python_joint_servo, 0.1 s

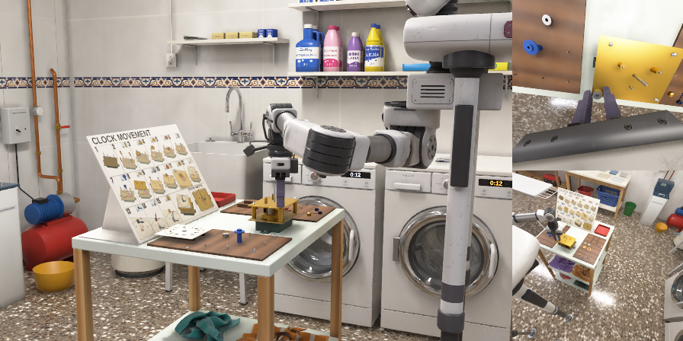R joints -77 93 78 137 79 96 100, 560 49 82, 0 0 -100, 33 -94 0, 21. Torso joints 623. Base. Camera 53 1456 403, 37 -91 -16, -93 -38 0
arm.servo_j([-1.346, 1.616, 1.363, 2.386, 1.386, 1.679, 1.744])
arm.gripper.move(0.021)
torso.move(0.623)
base.move(0.000, 0.000, 0.000)

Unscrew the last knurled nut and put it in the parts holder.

arm.servo_j([-1.337, 1.578, 1.352, 2.386, 1.403, 1.716, 2.279])
